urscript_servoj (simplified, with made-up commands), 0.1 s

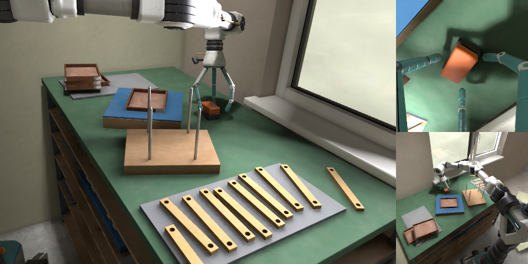R joints 106 90 -117 55 -92 89 -142, 300 -779 835, -25 -4 -97, 30 -95 -4, 92, tips 0 -52 199, 45 26 199, -45 26 200. Torso joints 321. Base. Camera -809 -496 1290, 88 -18 -44, -16 -98 8
servoj([1.8489, 1.5723, -2.0353, 0.9665, -1.6078, 1.5480, -2.4788])
rq_move(121)
set_thumb([0.000, -0.052, 0.199])
set_index([0.045, 0.026, 0.199])
set_middle([-0.045, 0.026, 0.200])
set_torso([0.321])
set_base([0.000, 0.000, 0.0000])

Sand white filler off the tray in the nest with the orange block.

servoj([1.8824, 1.5874, -1.9914, 0.9817, -1.6568, 1.6081, -2.4809])
set_index([0.045, 0.027, 0.199])
set_base([0.000, 0.000, -0.0004])
